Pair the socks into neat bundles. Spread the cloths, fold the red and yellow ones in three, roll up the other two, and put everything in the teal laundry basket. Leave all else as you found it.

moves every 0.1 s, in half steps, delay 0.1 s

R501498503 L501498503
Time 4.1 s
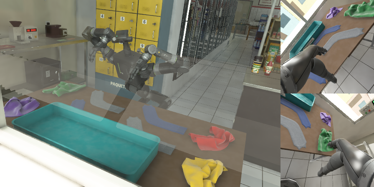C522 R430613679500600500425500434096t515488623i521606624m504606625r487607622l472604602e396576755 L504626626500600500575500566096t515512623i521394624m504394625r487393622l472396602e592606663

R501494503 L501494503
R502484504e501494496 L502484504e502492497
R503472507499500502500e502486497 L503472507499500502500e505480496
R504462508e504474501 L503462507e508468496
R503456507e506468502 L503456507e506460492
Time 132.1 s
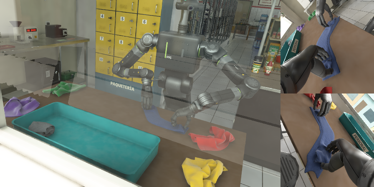C522 R529662589500600497508497400049t515514624i521579625m504579625r488578622l473580609e473628671 L574662535498600502589503454043t515482624i521424625m504425625r488425621l473422609e665601549

R498498506 Li500501500
R498498506 L502498497
R498498506 L504498498
R498498506 L504498498
R498498506 L503498499
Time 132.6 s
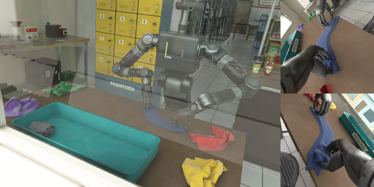C522 R528662590500600497508497400048t515515624i521578625m504578625r488578622l473581609e473628673 L575661534498600502589503454042t515481624i521425626m504424625r488424621l473422609e665600549

R498498506 L504498498
R500498507
hold
hold
hold
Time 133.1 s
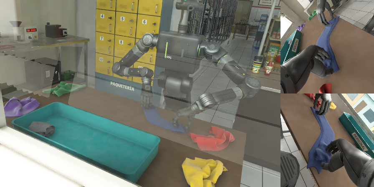C522 R528661592500600497508497400048t515515624i521578625m504578625r488578622l473581609e472627674 L576661534498600502589503454042t515481624i521425626m504425625r488424621l473422609e666600550

hold
hold
hold
L496498499
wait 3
R499494502 L502488501t500504500i500496500m500496500r500496500l500496500
R498490503 L502474501
R498486503 L506460499
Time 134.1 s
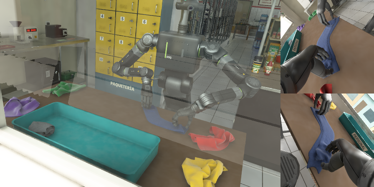C522 R528661592500600497508497400048t515515624i521578625m504578625r488578622l473581609e472627674 L576660534498600502589503454046t515483624i521423626m504422626r488422621l473420610e666600549

R499484504 L508454496
R499488504 L513458492
R501492503 L517464490
R499496502 L523470487
R499496502 L527472482501500503500
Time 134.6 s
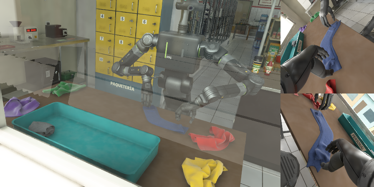C522 R529658593500600497508497400048t515515624i521578625m504578625r488578622l473581609e472627674 L579650532498600502589503454049t515485624i521421626m504421626r488421621l473418609e669595549

R499496502 L532476478
R499496502 L538476475
L543480471
R499498502 L547482466
L547488466502500501500
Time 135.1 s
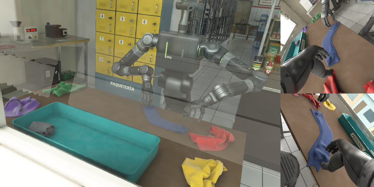C522 R529657593500600497508497400048t515515624i521578625m504578625r488578622l473581609e472627674 L589644525496600502589504454049t515485624i521421626m504421626r488421621l473418609e674590551

L542492470
L533496476
L524498482
L511498491
hold
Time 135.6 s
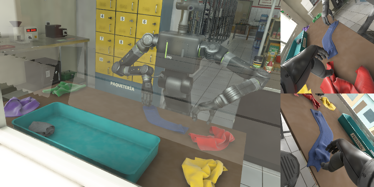C522 R529657593500600497508497400048t515515624i521578625m504578625r488578622l473581609e472627674 L598643519495600502589505454049t515485624i521421626m504421626r488421621l473418609e678588553

hold
hold
R498502499e495496497
R498506499
R499510497
R501510498
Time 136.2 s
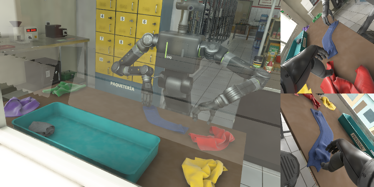C522 R529658593500600497508497400048t515515624i521578625m504578625r488578622l473581609e471626674 L598643519496600502589505454049t515485624i521421626m504421626r488421621l473418609e678587553

R501510498
R501510498
R501512498
R501512498
R501510498
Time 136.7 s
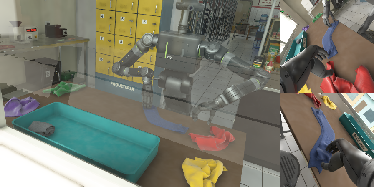C522 R529661592500600497508497400048t515515624i521578625m504578625r488578622l473581609e472627674 L598643519496600502589505454049t515485624i521421626m504421626r488421621l473418609e678587553

R501510498
R501510498
R501510498
R497498501
hold
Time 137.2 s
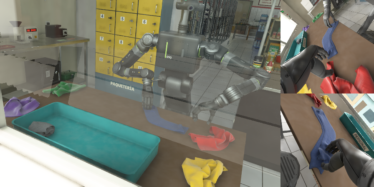C522 R530663592500600497508497400048t514514624i521577625m504578625r488578622l473581609e473628674 L598642519495600502589505454049t515485624i521421626m504421626r488421621l473418609e678587553

R497500501i501501500
hold
Ri500501500
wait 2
R497502501
R497504501t500500501
R498504499
R498506499m500500501
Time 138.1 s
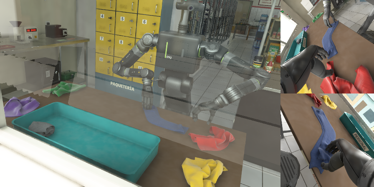C522 R530663592500600497508497400048t515515624i521578625m504578625r488578622l473581609e473628675 L598643519495600502589505454049t515485624i521421626m504421626r488421621l473418609e678587553

hold
R497506501t500501500m500501501
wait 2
Rt500505500i500496500m500496500r500495499l500497500
R498506496t500506500i500495500m500494500l500496500
R499504494r500495500l500496500
R498504492t501506500i500495500m500494500r500496500l500496500
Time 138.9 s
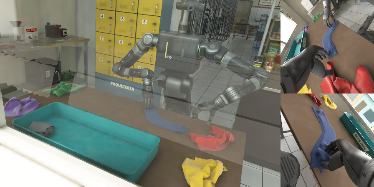C522 R530663592500600497508497400041t514518625i521574625m504574626r488574621l472577609e473628674 L598643519495600502589505454049t515485624i521421626m504421626r488421621l473418609e678587553

R498506492t501505500i500495500m500495500r500495500l500496500
R498506492t500505500i500496500m500495500r500495500l500496500
R498506492t500506499i500496500m500495500r500495500l500496500
R498504492t500506499i500496500m500495500r500495500l500495500
R498504492t500506500i500496500m500495500r500495500l500495500
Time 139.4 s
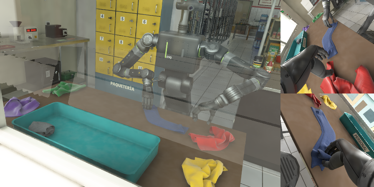C522 R530663589500600497508497400026t515525624i521567625m504566625r488566621l472571609e474629672 L598643519495600502589505454049t515485624i521421626m504421626r488421621l473418609e678587553

R498504492i500497500m500495500r500495500l500495500
R498504492t500504500i500497500m500496500r500495500l500494500
R498506492t500505500i500497501m500496501r500495500l500494500
R498506492t500505500m500496501r500495500l500494500
R498504492t500505500i501497501m500496501r500495500l500494500
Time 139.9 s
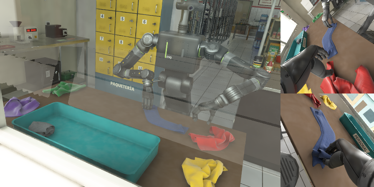C522 R530663587500600497508497400012t515531625i520559625m504558625r488558622l472562609e475630670 L598642519495600502589505454049t515485624i521421626m504421626r488421621l473418609e678587553

R498504492t500506499i501497500m500495500r500495500l500494500
R498506492t500506499i500496500m500495500r500495500l500494500
R498506492t500506499i500497500m500495500r500495500l501494500
Rt500502500i500497501r500495500l501494500
R497504498i500497500m500495500r500495500l500495500
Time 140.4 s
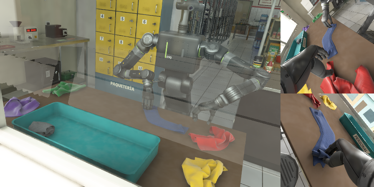C522 R531663585500600497508497400005t515532625i521553625m504551625r487551622l472553610e475630668 L598642519495600502589505454049t515485624i521421626m504421626r488421621l473418609e678587553

Ri500496500
Rt500508498i500498499m500499499
Rt502524492i499491496m500496497
Rt504537485i498485493m501492495
Rt505542479i498480490m501489494
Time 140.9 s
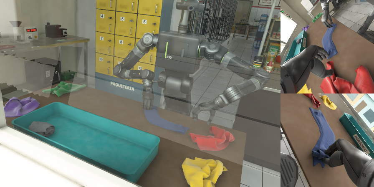C522 R531663585500600497508497400003t515532625i521551625m504550625r487547622l472549610e475630668 L598643519496600502589505454049t515485624i521421626m504421626r488421621l473418609e678587553

Rt505541480i496481491
Ri494484492
Ri496481491m503489495
Ri497480490
R497502501t506539480
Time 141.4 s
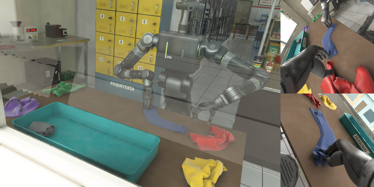C522 R531663585500600497508497400000t513535625i522551626m501550625r487547622l472549610e475630668 L598643519495600502589505454049t515485624i521421626m504421626r488421621l473418609e678587553

R499494497502496501500m504488494
R500482493504492501500i497479490
R503468488507488500500
R507458486509484501500
R510458482509484501500
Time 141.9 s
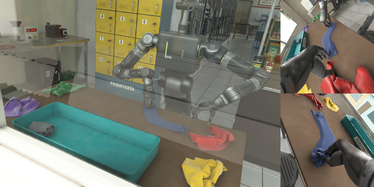C522 R531658584500600500514500401000t513536625i522550626m501550626r487547622l472549610e474630664 L598643519496600502589505454049t515485624i521421626m504421626r488421621l473418609e678587553

R511460481509484501500t507540480
R513462477508484503500
R514464476506484502500
R516466472506484502500
R517468471506484502500
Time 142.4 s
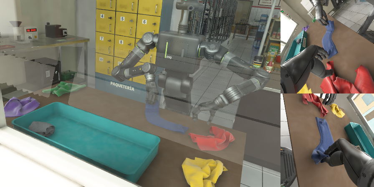C522 R535649578498600507529508404000t514536625i522551626m501550626r487547622l472549610e474628648 L598643519496600502589505454049t515485624i521421626m504421626r488421621l473418609e678587553

R520472467508484503500
R521476466508484503500
R522480467506486502500
R522482467506486502500
R524484465506486502500
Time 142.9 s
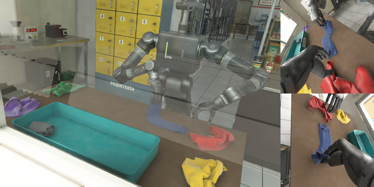C522 R540642569494599513541514410000t514536625i522551626m501550626r487547622l472549610e478625631 L598643519496600503589505454049t515485624i521421626m504421626r488421621l473418609e678587553

R522486464505486503500
R520490467505486503500
R518492473503488502500
R513494480503492499500
R509496487502496501500
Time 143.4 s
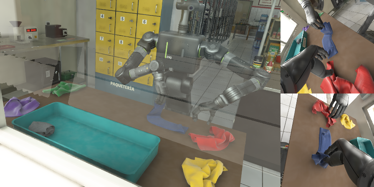C522 R546640561490598517551520416000t514536625i522551626m501550626r487547622l472549610e483621619 L598643519496600503589505454049t515485624i521421626m504421626r488421621l473418609e678587553

R503498495502498501500
hold
hold
R499498502
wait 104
R505498496500496500500e499488487
R512498486502492501500e501478474
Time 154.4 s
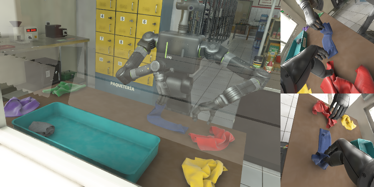C522 R547640559489598518552521417000t514536625i522551626m501550626r487547622l472549610e485621616 L598643519496600503589505454049t515485624i521421626m504421626r488421621l473418609e678587553

R518498473505490503500e505468460
R524500465505488503500e517470456
R525502464505484503500
R525504466505484503500
R522506467504484505500
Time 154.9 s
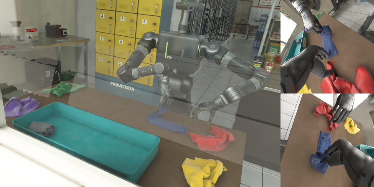C522 R552640552485597520560525424000t514536625i522551626m501550626r487547622l472549610e488614607 L598643519496600503589505454049t515485624i521421626m504421626r488421621l473418609e678587553

R521508469504484505500
R521516469506482506500
R521522469506482506500
R521528473506482506500e529478471
R517532478504482505500e521470473
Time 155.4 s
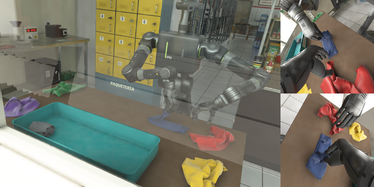C522 R557644543476595522569532435000t514537625i522551626m501550626r487547622l472549610e497610599 L598643519496600503589505454049t515485624i521421626m504421626r488421621l473418609e678588553

R512534482503482507500e518468473
R511534488504480508500e518470476
R507536493504482508500e519474479
R506532494504484505500e517476482
R504526498502488504500e513482487
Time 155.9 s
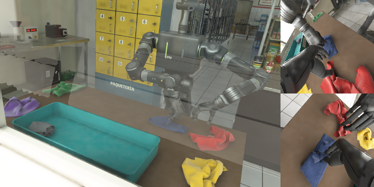C522 R560653538467592522577540450000t515537625i522551626m502550626r487547622l472549610e501602593 L598643519496600503589505454049t515485624i521421626m504421626r488421621l473418609e677588553

R502516501501492503500e508490491
R499506502e505494496
R499502502e504498498
hold
hold
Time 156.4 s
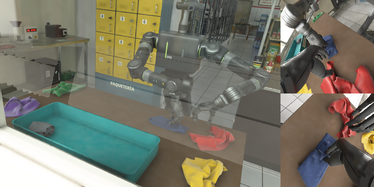C522 R561658537463591521579542455000t515537625i522551626m502550626r487547622l472549610e503599591 L598643519496600503589505454049t515485624i521421626m504421626r488421621l473418609e677587553

hold
hold
hold
R499496504
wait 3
Rt504534483i497482491m503491495r500503500l500502500
R499496502t502516493i499497498m502502498r500507500l498511501e499488494
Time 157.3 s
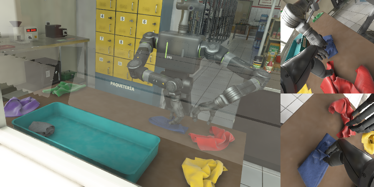C522 R561658538463591521579542455000t515537625i522551626m502550626r487547622l472549610e503600591 L598643519496600503589505454049t515485624i521421626m504421626r488421621l473418609e677587553

R499494502t501493499i499515500m501517501r499525502l499523501e498482492
Rt500484500i499519499m501516500r500519500l501522500e498482492
R499496504t500480500i498519498m502515499r500518500
R498494503t500487500i499510499m501510499r501507499l502506498
Rt500496500i500503500m501506500
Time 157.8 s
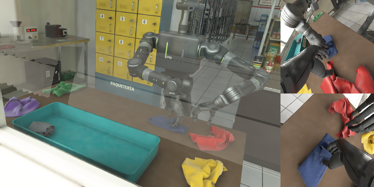C522 R561657538463591521579542455029t515524624i521570625m504567625r487569622l472573610e502597589 L598643519496600503589505454049t515485624i521421626m504421626r488421621l473418609e677588553

R499494502
hold
R501494503t500501500i500499500
hold
R499494502
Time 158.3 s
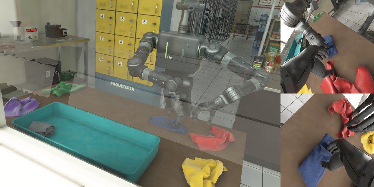C522 R561656538463591521579542455038t515520624i521573625m504573625r488573622l473575609e502596589 L598643519496600503589505454049t515485624i521421626m504421626r488421621l473418609e677588553

hold
hold
hold
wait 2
R498482503498500496500t500495500i500506500m500505500r500506500l500506500
R497464505497498491500
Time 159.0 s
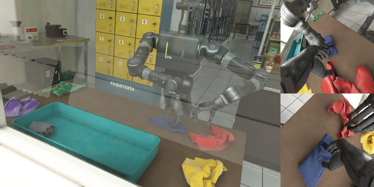C522 R561656538463591521579542455037t515521624i521573625m504573625r488573622l473575609e502596589 L598643519496600503589505454049t515485624i521421626m504421626r488421621l473418609e677588553

R493450507493498486500e461482508
R488452511491500482500e449484514
R481462514487502477500
R473474518486502474500
R463482526486504474500
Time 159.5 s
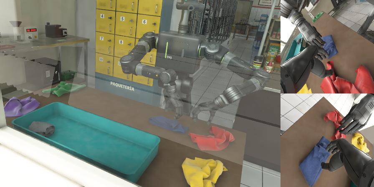C522 R559646539478597512584525452047t515516624i521578625m504578625r488579622l473581609e491594593 L598643519496600503589505454049t515485624i521421626m504421626r488421621l473418609e677587553

R456486533485504473500
R446490541484504474500
R438492545485504475500
R436494544487502477500
R440496542489502481500
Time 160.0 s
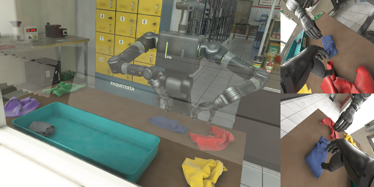C522 R548643547499600500585500448047t515516624i521578625m504578625r488579622l473581609e471601611 L598643519496600503589505454049t515485624i521421626m504421626r488421621l473418609e678587553

R453498534493502486500
R466498525495502489500
R481498514497500493500
hold
hold
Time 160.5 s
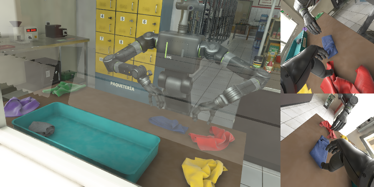C522 R538643554512599493584486447047t515516624i521578625m504578625r488579622l473581609e461604628 L598643519496600503589505454049t515485624i521421626m504421626r488421621l473418609e678587553

hold
hold
hold
R504502501 L489502512
R508508498 L481508521498500499500
R514516497 L473518530498500496500
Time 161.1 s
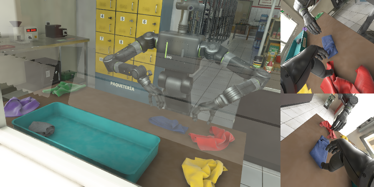C522 R538643554512599493584486447047t515516624i521578625m504578625r488579622l473581609e461604627 L598643519496600503589505454049t515485624i521421626m504421626r488421621l473418609e677588553

R514524497 L469524532498500496500
R512532496500502500500e510510492 L467532531
R509536497 L473534525497502498500
R508536498 L480536518
R506536499 L487536513
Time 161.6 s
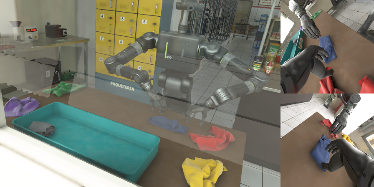C522 R541650553512599493583486446047t515516624i521578625m504578625r488579622l473581609e464607626 L590650526498600501589502454049t515485624i521421626m504421626r488421621l473418609e675592552

R503530499 L492530509
R502524501 L497520505
L498510503
R498502503
hold
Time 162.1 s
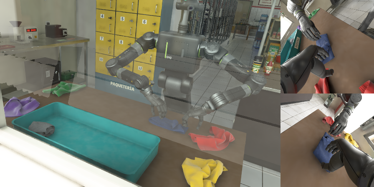C522 R542657552512599493583486447047t515516624i521578625m504578625r488579622l473581609e466610626 L589657528499600500588502453049t515485624i521421626m504421626r488421621l473418609e673595553

R499498502
hold
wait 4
R499500502
R499504502 L499504502
R499510502 L499508502
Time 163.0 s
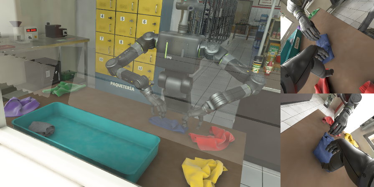C522 R542657552512599493583486447047t515516624i521578625m504578625r488579622l473581609e466610626 L589657528498600500588502453049t515485624i521421626m504421626r488421621l473418609e673595553

R499510502 L499510502
R499510502 L499510502
R499508502 L501510503
R499510502 L501510503
R499510502 L499510502
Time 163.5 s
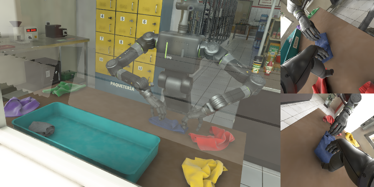C522 R542660552512599493583486447047t515516624i521578625m504578625r488579622l473581609e466611627 L589661528498600500588502453049t515485624i521421626m504421626r488421621l473418609e673596553

R499510502 L499510502
R499510502 L499510502
R499510502 L499510502
R499498502 L499498502
Rm499501500
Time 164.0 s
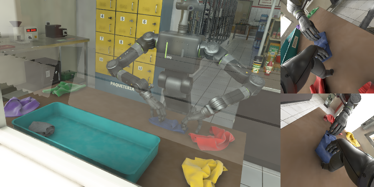C522 R542662552512599493583486447047t515516624i521578625m504578625r488579622l473581609e467612627 L589663528498600500588502453049t515485624i521422626m504421625r488421621l473418609e672597553

Li500499500
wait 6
Lm499500500
R499500502
R499502502 L499500502
R501504503m501500500 L499502502
Rm501500501
Li499500499m500499500
R499504502t500500501 Lm501499500
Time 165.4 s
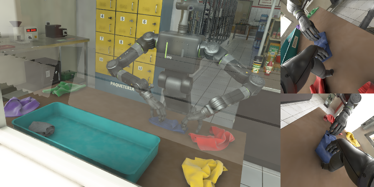C522 R542662552512599493583486446048t515516624i521578625m504578626r488579622l473581609e467612627 L589663528498600500588502453050t515486624i521421625m503421625r488421621l473418609e672597553

hold
L499502502
Rt500499500 Li501500501
hold
Rt500501500m499498499r500499500l500498500
R501504503498500499500t500505500i500495500m500494499r500495500l500494500
R502504501l500494500
R503504499498500496500m500495500r500494500l500494500 Li500499500
R504504498498500496500t500505500i500496500m500495500r500494500l500494500
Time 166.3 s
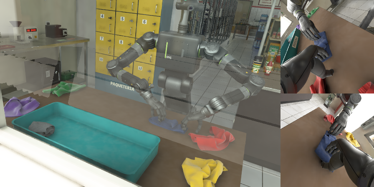C522 R542662552512599492583486447041t515518625i521574625m504574625r488575622l473575609e467612627 L589663528498600500588502453050t515486624i521421625m504421625r488421621l473418609e672598553

R506504499498500496500i500496500r500494500l500494500
R506504499498500496500t500505500i500496500m500495500r500494500l500495500 Lt500501500m499499501
R506504499498500496500t500505500i500496500m500495500r500494500l500495500
R506504499498500496500t500505500i500496500m500495500r500494500l500495500
R506504499498500496500t500506500i500496500m500495500r500494499l500496500
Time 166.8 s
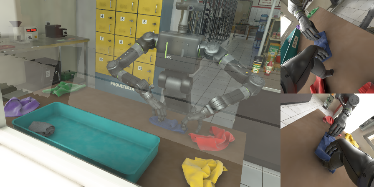C522 R544662551515598490583482447029t515523625i521568625m504567625r488565622l472566609e468613627 L589663528498600500588502453050t515486624i521421625m504421625r488421621l473418609e672598553

R504504498498500496500t500506500i500496500m500495500r500494499l500496500 Lt500499500m500499501
R504504498498500496500t500506500i500496500m500495500r500494500l500496500
R504502498498500496500t500506500i500496501m500495500l500496500
R504504498498500496500t500507500i500496501m500494500r500495500l500496500
R504504498498500496500t500507500i500495500m500494500r500494500l500496500
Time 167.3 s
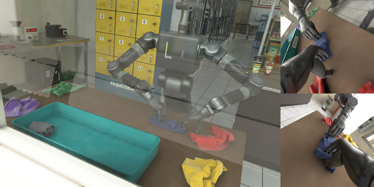C522 R545662550518598488582479447017t515530625i521562626m504561626r488557622l472560609e468614627 L589663528498600500588502453050t515485624i521421625m504421626r488421621l473418609e672598553

R506504499498500496500t501508499i500493499m500494499l500496500
R506504499498500496500t501509499i500493499m500493499r500495500l500496500 Lm501499500
Rt501504499i500493499m500493499r500495500l500495500
Ri500493500m500496500l500495500
Ri500493499m500499499r500497499l501495500
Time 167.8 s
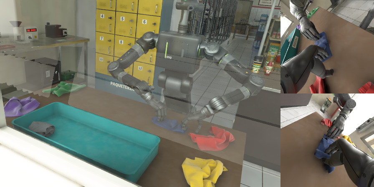C522 R547662549520597486582476448009t515532626i521557626m504555626r488550622l472554609e469615628 L589663528498600500588502453050t515485624i521421625m504421625r488421621l473418609e672598553

Ri500491498 Lt500501500
Rt501515496i499492497m500495498 Lm500499500
Rt503529490i498485494m501491497
Rt505540482i498479490m501488495
Rt505541480i498478489m501488494
